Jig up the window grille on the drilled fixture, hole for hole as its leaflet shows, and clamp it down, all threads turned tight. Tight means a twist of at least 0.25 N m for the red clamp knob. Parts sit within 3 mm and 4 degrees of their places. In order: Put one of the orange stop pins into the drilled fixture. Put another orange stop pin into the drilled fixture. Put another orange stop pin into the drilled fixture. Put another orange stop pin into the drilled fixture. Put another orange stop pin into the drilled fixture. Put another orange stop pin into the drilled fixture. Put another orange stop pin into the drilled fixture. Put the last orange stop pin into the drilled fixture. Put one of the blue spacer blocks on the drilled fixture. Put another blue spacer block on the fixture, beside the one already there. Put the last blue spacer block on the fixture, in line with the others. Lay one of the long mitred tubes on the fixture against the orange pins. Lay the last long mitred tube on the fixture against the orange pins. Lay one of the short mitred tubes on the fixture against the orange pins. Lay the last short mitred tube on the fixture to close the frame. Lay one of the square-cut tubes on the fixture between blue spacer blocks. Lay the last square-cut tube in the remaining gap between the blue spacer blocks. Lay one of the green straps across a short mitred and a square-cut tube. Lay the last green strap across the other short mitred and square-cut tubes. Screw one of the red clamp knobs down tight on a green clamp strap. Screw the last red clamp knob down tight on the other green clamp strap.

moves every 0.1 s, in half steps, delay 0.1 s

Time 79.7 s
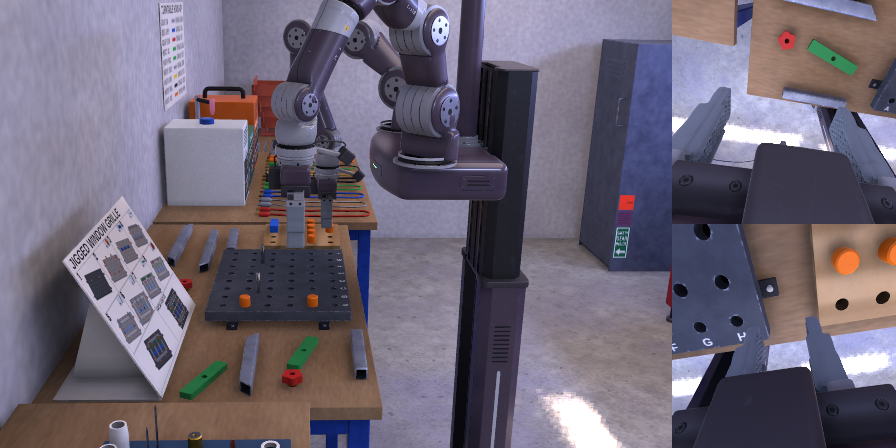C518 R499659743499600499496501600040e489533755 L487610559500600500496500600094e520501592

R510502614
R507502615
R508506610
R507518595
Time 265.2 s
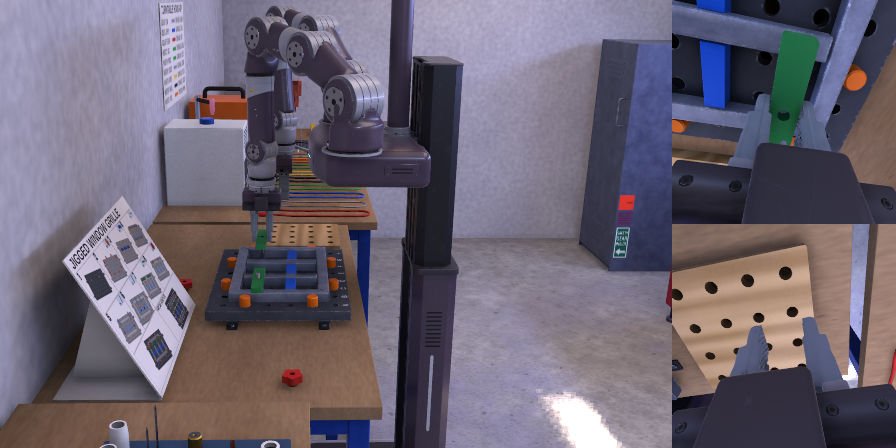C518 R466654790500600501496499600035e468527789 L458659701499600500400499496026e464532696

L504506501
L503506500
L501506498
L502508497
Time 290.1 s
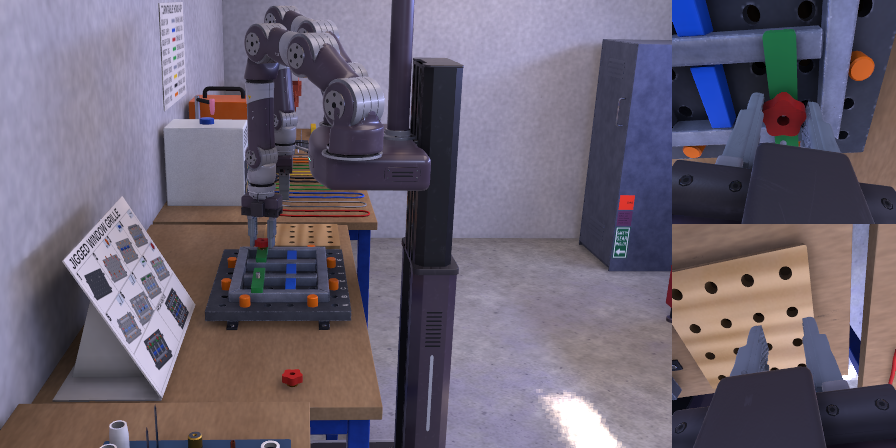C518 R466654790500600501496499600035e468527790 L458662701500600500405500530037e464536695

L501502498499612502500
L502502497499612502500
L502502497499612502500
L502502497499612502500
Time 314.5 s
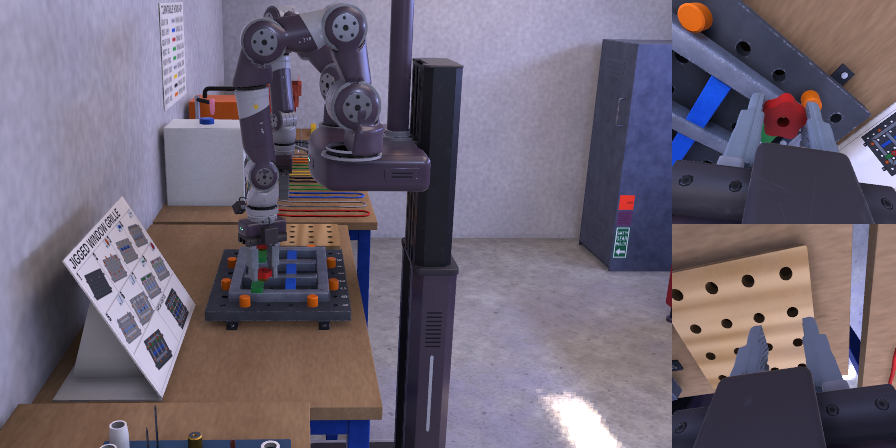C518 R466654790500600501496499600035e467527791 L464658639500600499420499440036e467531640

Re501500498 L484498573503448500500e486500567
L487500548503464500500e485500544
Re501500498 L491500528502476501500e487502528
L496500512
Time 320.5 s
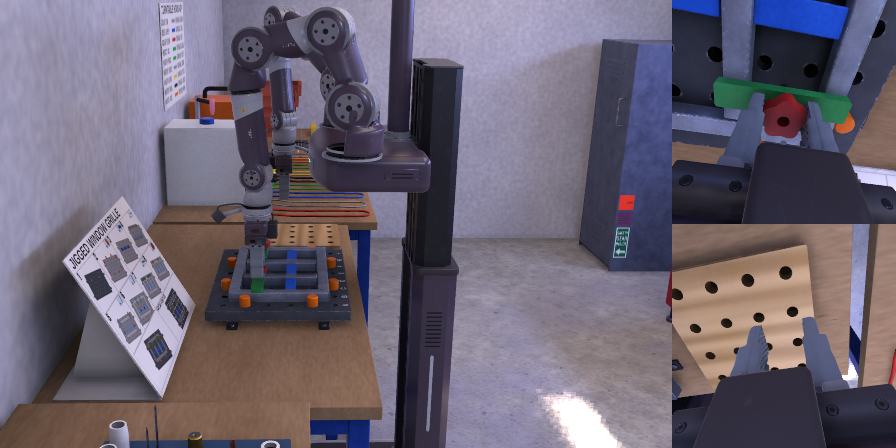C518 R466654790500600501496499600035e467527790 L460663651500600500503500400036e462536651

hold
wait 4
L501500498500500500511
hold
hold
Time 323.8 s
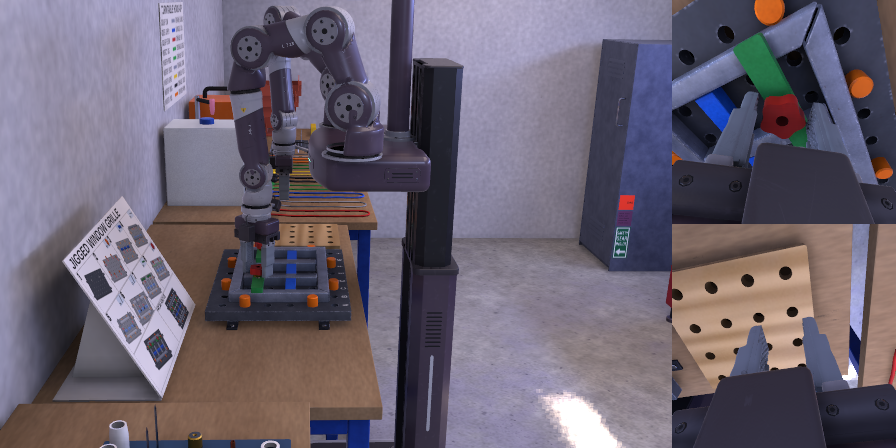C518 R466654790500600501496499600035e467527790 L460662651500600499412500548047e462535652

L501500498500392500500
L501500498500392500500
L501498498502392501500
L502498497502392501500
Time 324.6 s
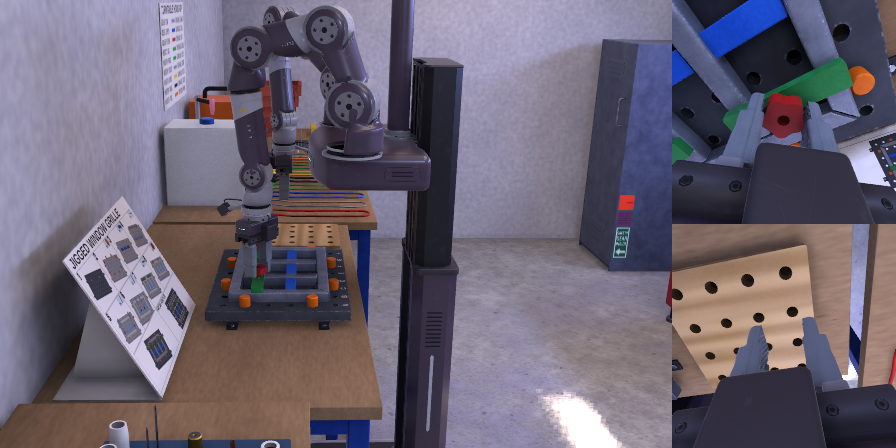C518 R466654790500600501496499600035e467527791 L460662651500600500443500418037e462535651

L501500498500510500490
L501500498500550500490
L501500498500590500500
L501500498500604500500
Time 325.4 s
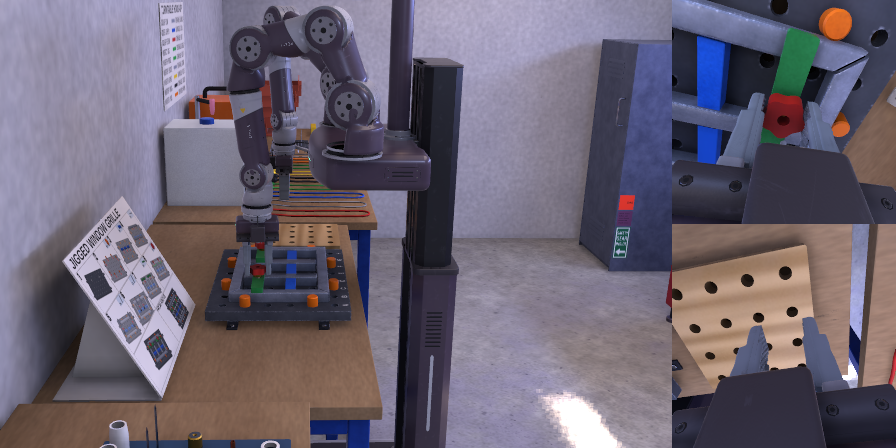C518 R466654790500600501496499600035e467527791 L461662651500600500400500498036e461535651

L500500497500608500500
L498500499500608500500
L498500499500608500500e507500500
L498500499500608500500
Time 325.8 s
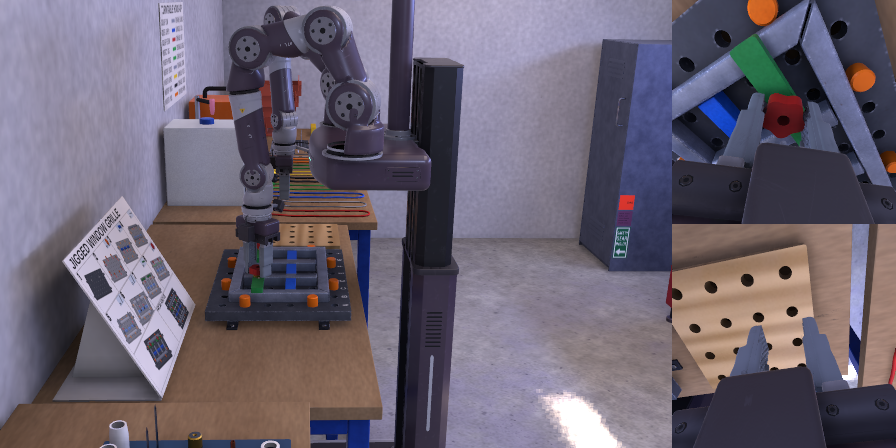C518 R466654790500600501496499600035e467527791 L461663651500600500429500571036e460536651

L498500499500610500500
L498500499500610500500
L498500499500608500500
L498500499500606500500
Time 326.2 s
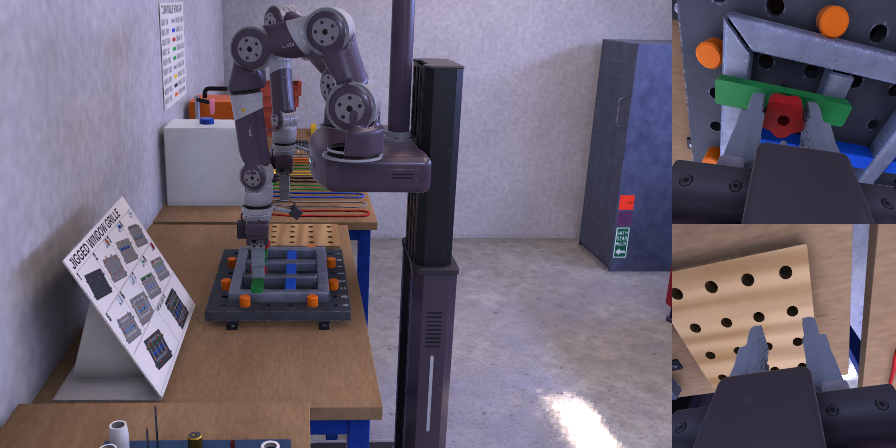C518 R466654790500600501496499600035e467527790 L461663651500600500512500599036e462536651

L497500500500610500500
L497500500500610500500
L497498500500608500500
L499498502500610500500
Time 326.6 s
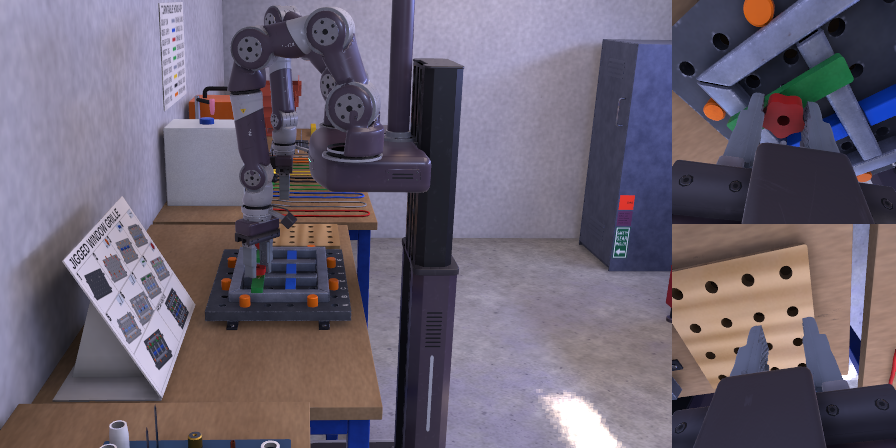C518 R466654790500600501496499600035e467527790 L461663651500600500573500568036e462536651

L499498502500608500500
L499498502500608500500
L499498502500608500500
L499498502500610500500
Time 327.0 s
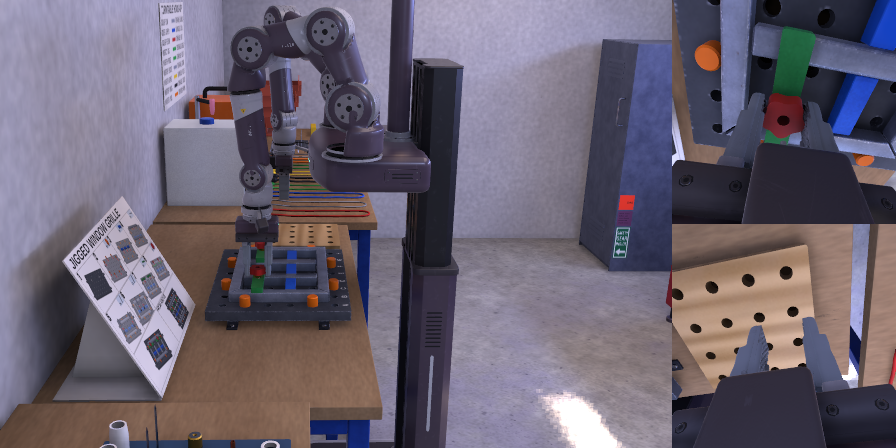C518 R466654789500600501496499600035e467527790 L461663651500600500600500494036e462536651

L500498500500608500500e503500500
L500498500500608500500
L500498500500608500500
Re499500502 L502498501500608500500e507500500
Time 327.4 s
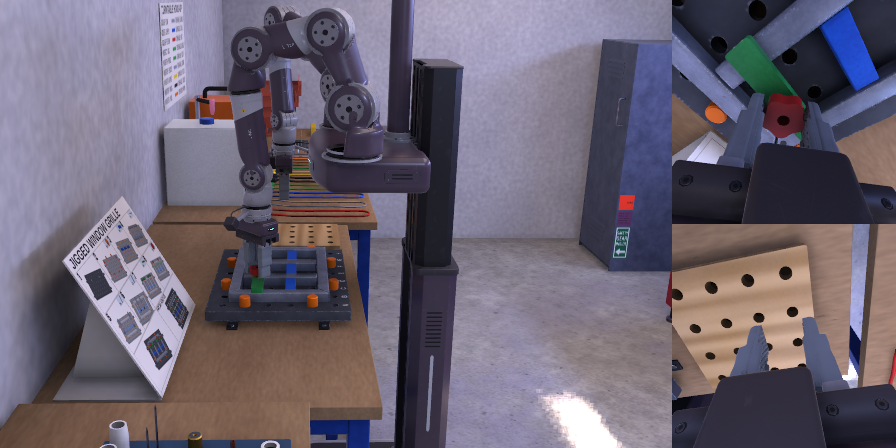C518 R466654790500600501496499600035e467527790 L460663651500600500564500423036e462536651

L502498501500598500500
L502498501500560500500
L500498500500520500500
hold
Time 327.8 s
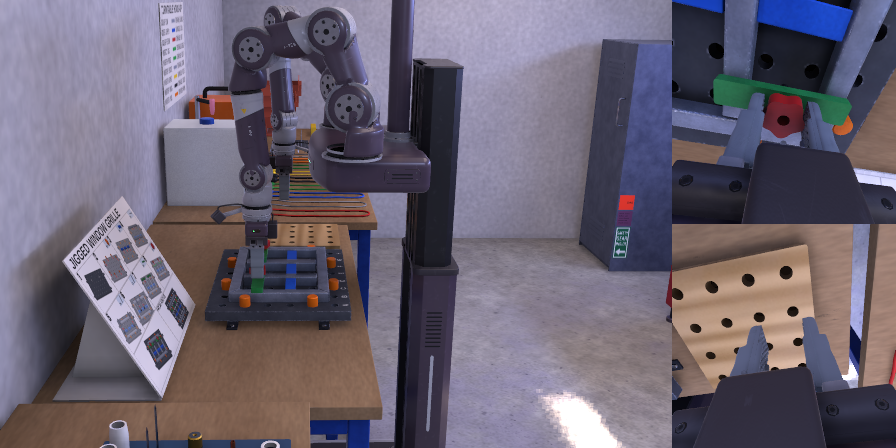C518 R466654789500600501496499600035e467527790 L460663651500600500505500400036e462536651

hold
L501498498500500500500
hold
hold
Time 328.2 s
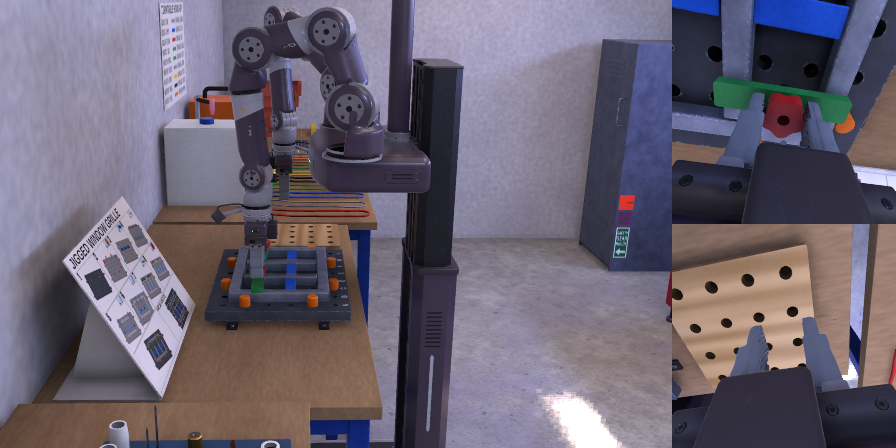C518 R466654790500600501496499600035e467527790 L460663651500600500503500400036e462536651

hold
L501498498500500500511
hold
hold
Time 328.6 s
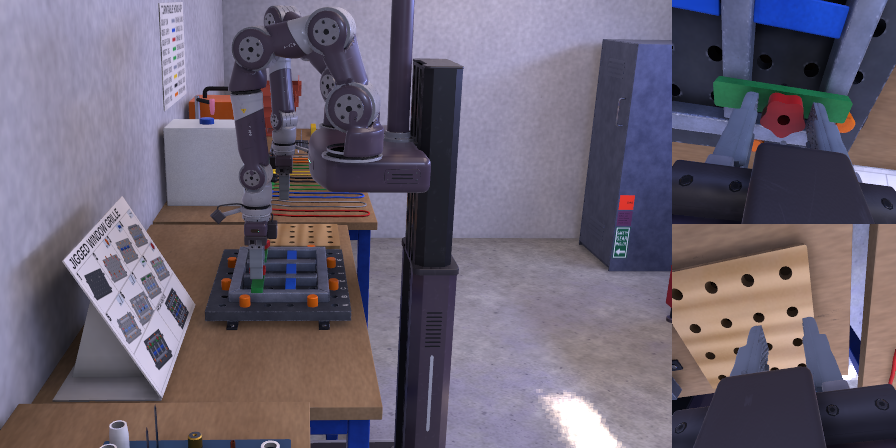C518 R466654790500600501496499600035e467527790 L460663651500600500503500400047e462536651

hold
L504500498500494500500
L503500500500458500500
L501498498502418501500
L501498498502396501500
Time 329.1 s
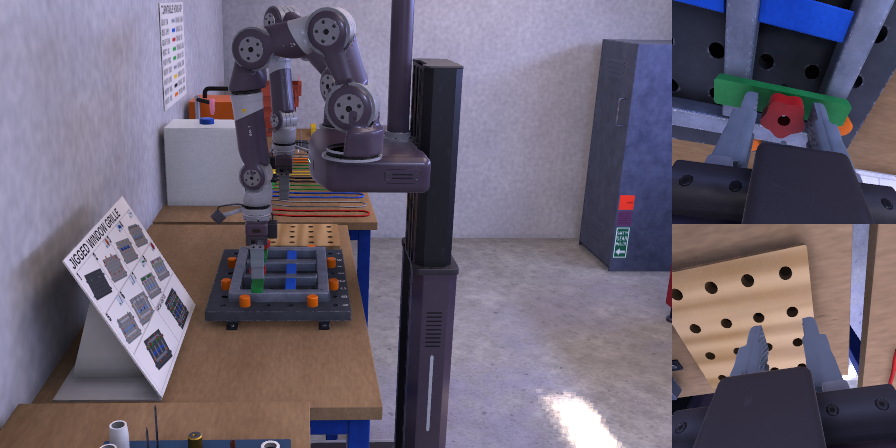C518 R466654790500600501496499600035e467527790 L460663651500600500524500403047e463536651

L501498498500392500500
L503500500500390500500
L501500498500392500500
L501498498500392500500
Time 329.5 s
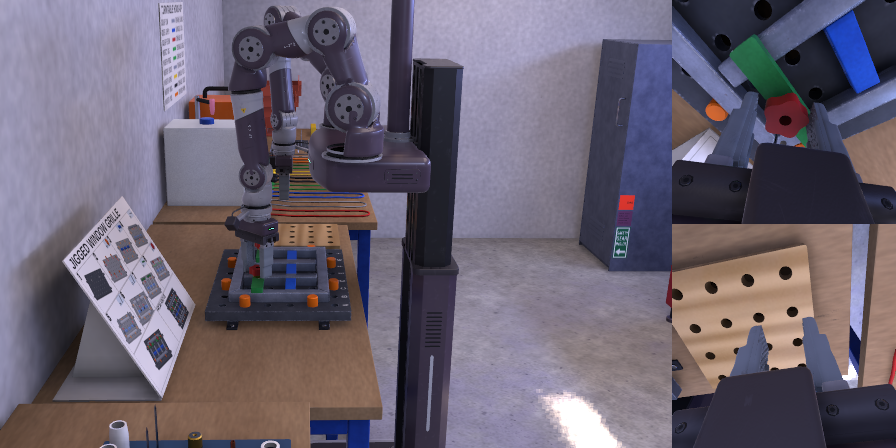C518 R466654790500600501496499600035e467527790 L460663651500600500587500450047e462536651

L501498498500394500500
L502500497500392500500
L502500497500390500500e498500499
L502498497500390500500e496500499
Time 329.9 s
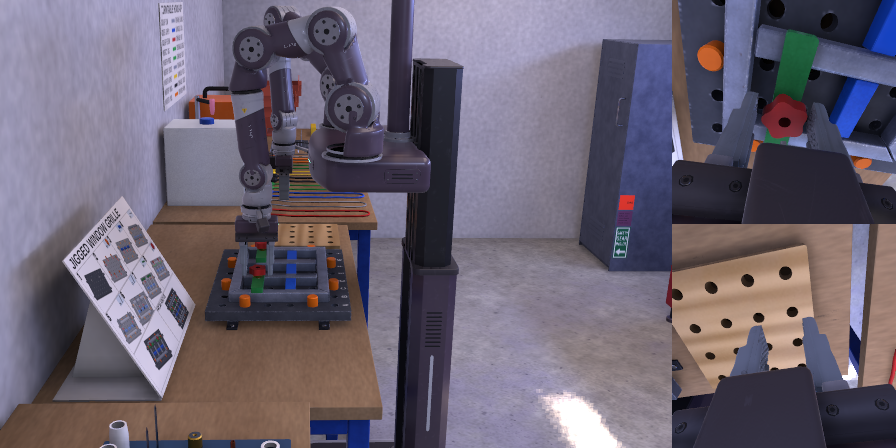C518 R466654790500600501496499600035e467527790 L460663651500600500599500517047e463536651

L503498500502392501500
L501500498502392501500
Re501500498 L501500498500392500500e493500500
L502498497501390498500
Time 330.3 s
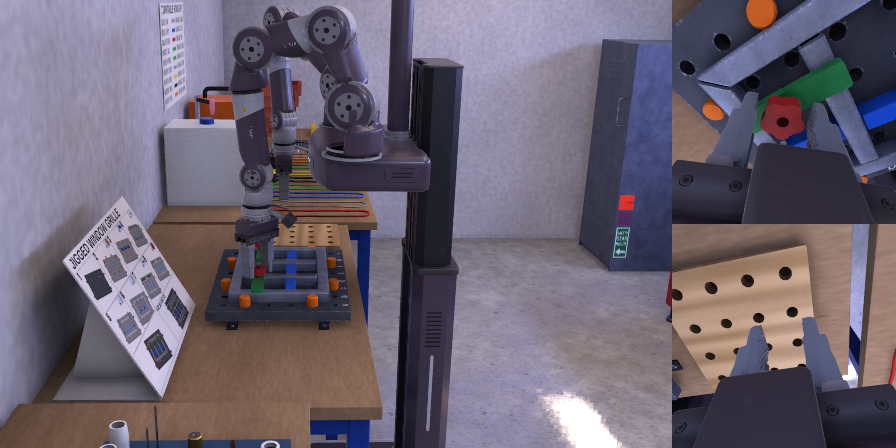C518 R466654790500600501496499600035e467527791 L460663651500600500556500583047e463536651

L501498498502392501500
L501500498500394500500
L503500500500392500500
L501498498500390500500
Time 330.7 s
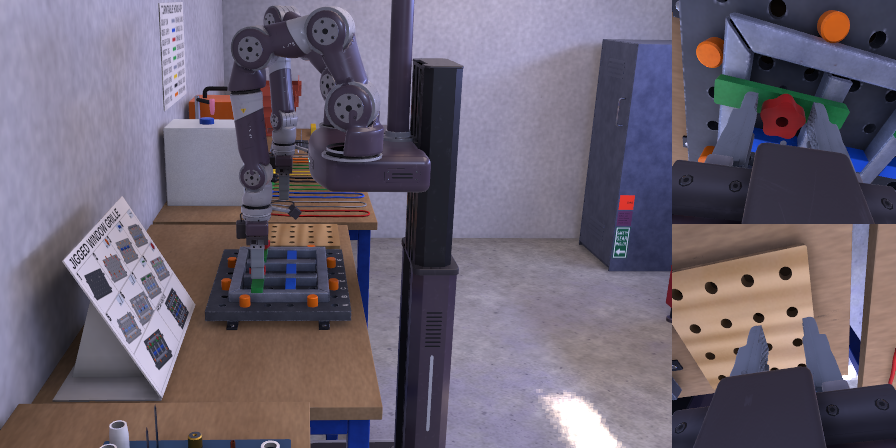C518 R466654790500600501496499600035e467527790 L460663651500600500468500595047e462536651

L502498497502392501500
L502500497502392501500
L502500497500390500500
L501498498500392500500
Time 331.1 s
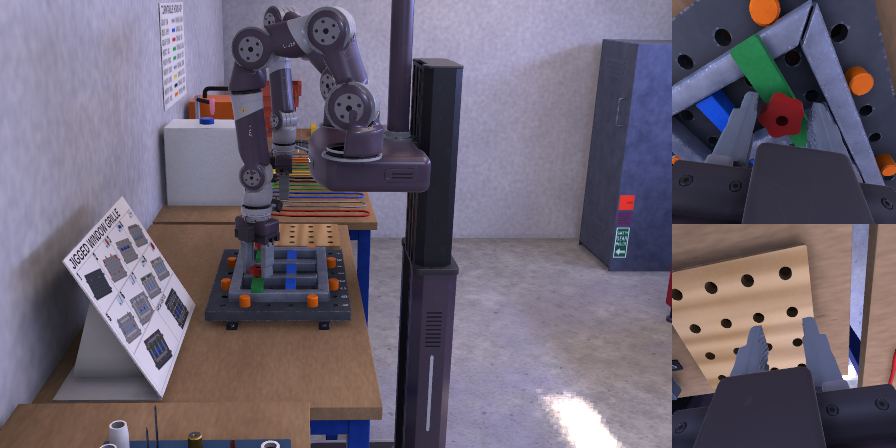C518 R466654790500600501496499600035e467527790 L460663651500600500409500542047e462536651

Re501500498 L503498500500392500500e494500501
L503498500502392501500
L501500498502390501500
L501500498500390500500
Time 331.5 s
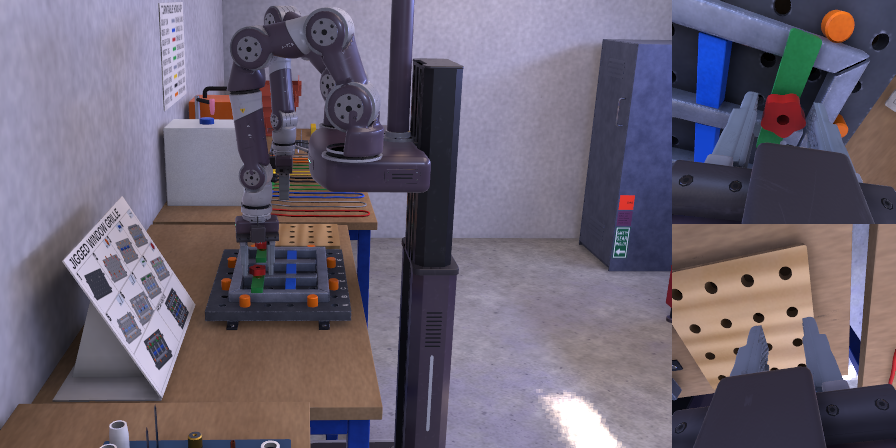C518 R466654790500600501496499600035e467527790 L460663651500600500403500474047e461536651

L502500497500396500460
L502500497500432500460
L501500498500474500462
hold
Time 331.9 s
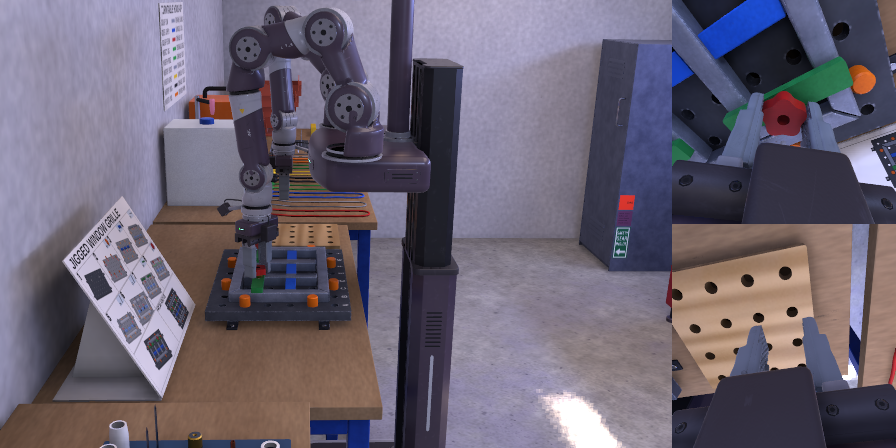C518 R466654790500600501496499600035e467527790 L460663651500600500442500418037e461536651

L501502498500506500500
L501502498500542500500
L501502498500582500500
L501502498500604500500
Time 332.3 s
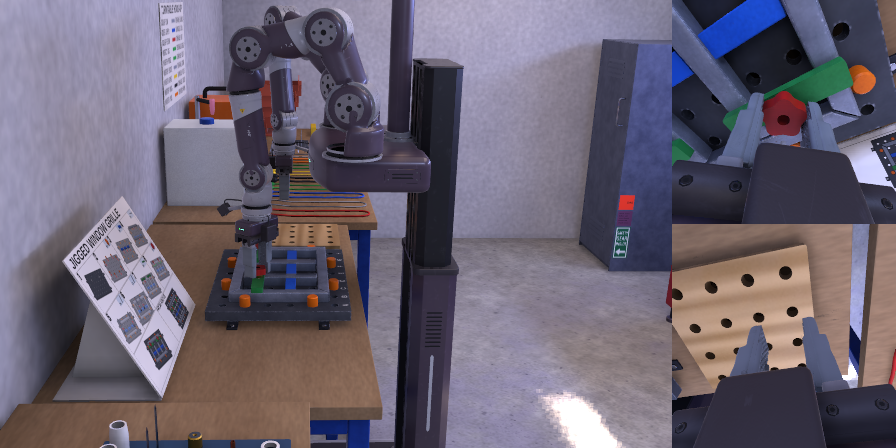C518 R466654790500600501496499600035e467527790 L460663651500600500434500425037e461536651

L501500498500610500500
L501500498500610500500e503502500
L500500497500610500500
L500500497500610500500
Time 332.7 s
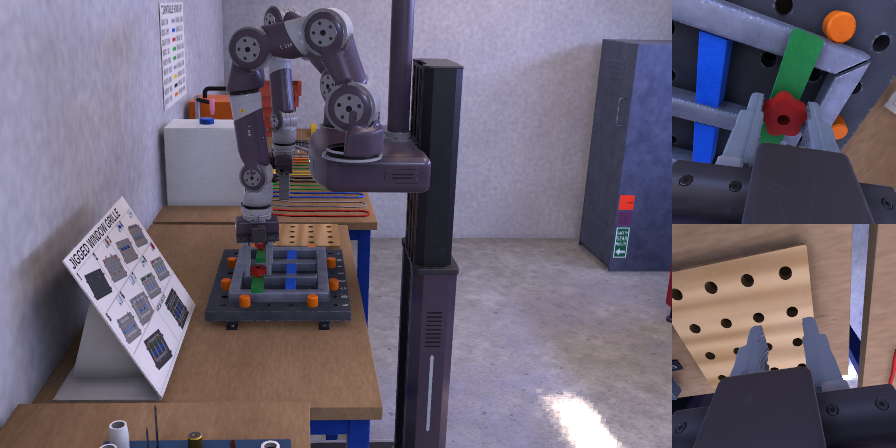C518 R466654790500600501496499600035e467527790 L461663651500600500400500493037e461536652

L500500497500610500500
Re499500502 L500500497500608500500e506502499
L498500499500606500500
L498500499500608500500
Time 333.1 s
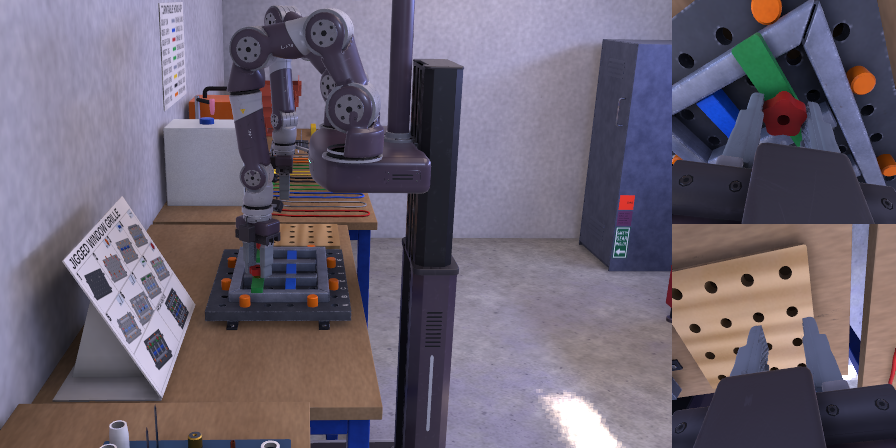C518 R466654790500600501496499600035e467527790 L461663651500600500426500567037e461536651

L498500499500610500500
L498500499500610500500
L498500499500608500500
L497500500500608500500e506500499
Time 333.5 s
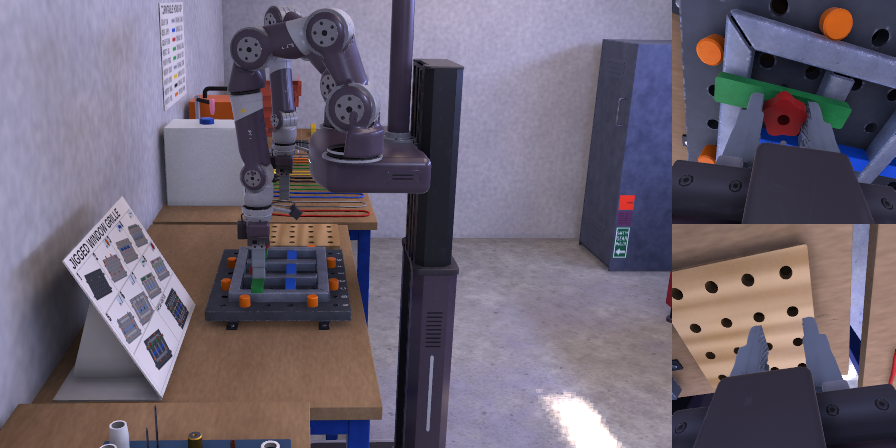C518 R466654790500600501496499600035e467527790 L461663651500600500498500600037e461536651

L497500500500608500500
L497500500500610500500
L497500500500610500500
L497500500502608501500
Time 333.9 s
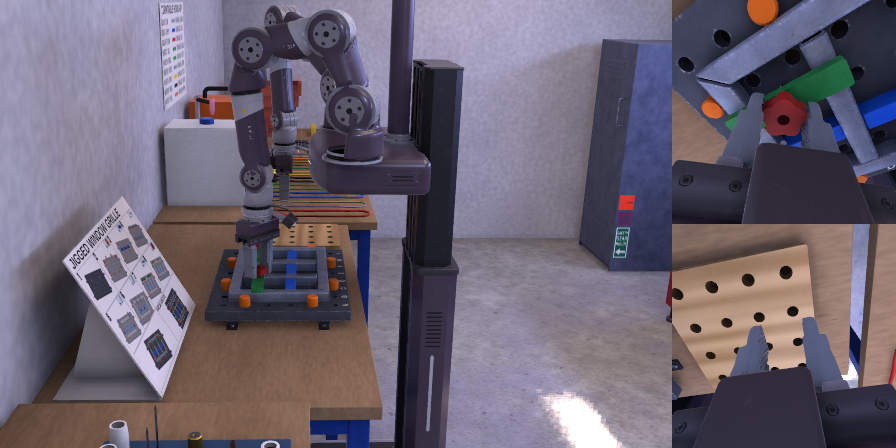C518 R467654790499600501496499600035e468527790 L461663651500600500577500564037e462536651

L499500502502610501500
L499500502500610500500
L499500502500610500500
L499500502500610500500
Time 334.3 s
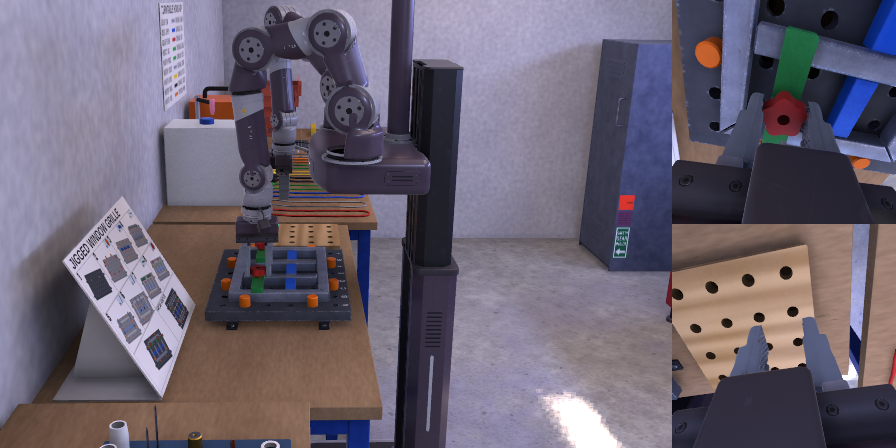C518 R466654789500600501496499600035e468527790 L461663651500600500599500488037e463536651

L500500503500608500500
L500498503500608500500
Re499500502 L502498501500608500500e503500500
L502498501500608500500
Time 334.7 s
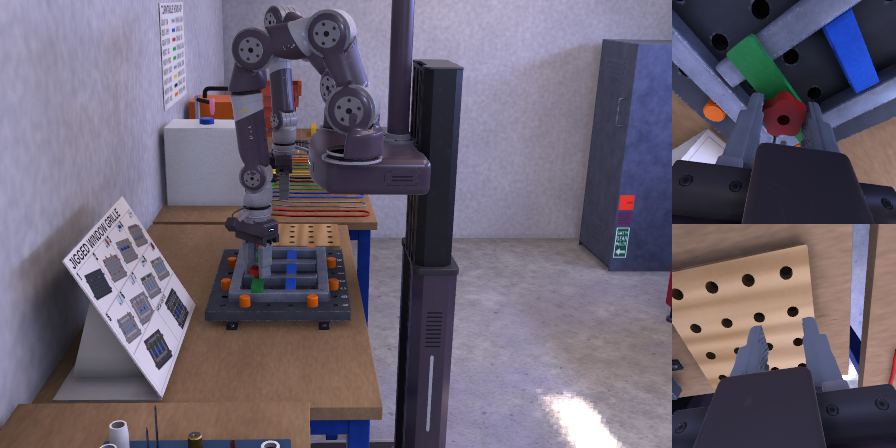C518 R466654789500600501496499600035e468527790 L460663651500600500560500420037e463536651

L502498501500602500500
L502498501500568500500
L502498501500526500500
L503498500500506500500
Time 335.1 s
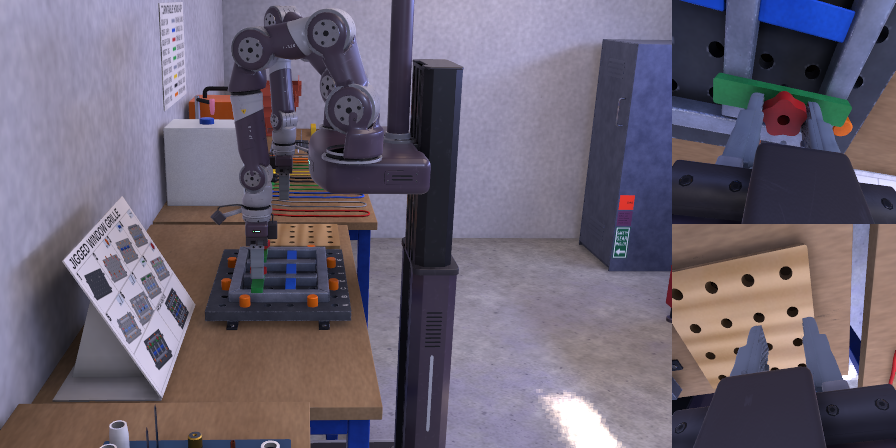C518 R466654790500600501496499600035e468527790 L460663651500600500506500400037e462536651

hold
hold
L503498500500500500510
hold
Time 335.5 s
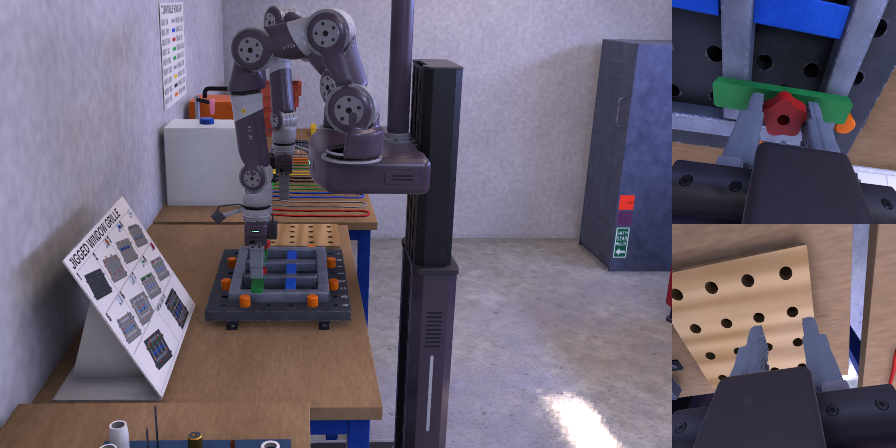C518 R466654790500600501496499600035e468527790 L460663651500600500503500400037e462536651

hold
hold
L501500498500494500500
L501500498500458500500
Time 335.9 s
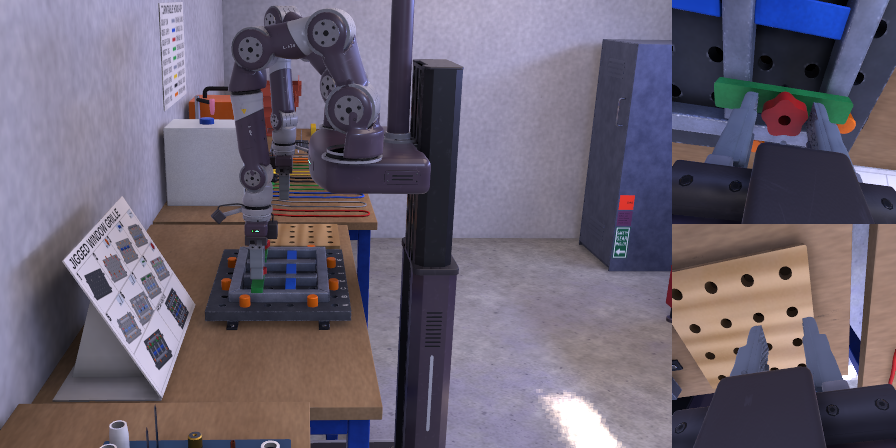C518 R466654790500600501496499600035e468527790 L460663651500600500503500400047e462536651

L501498498500418500500
L501498498502396501500
L502500497502392501500
L502500497500392500500
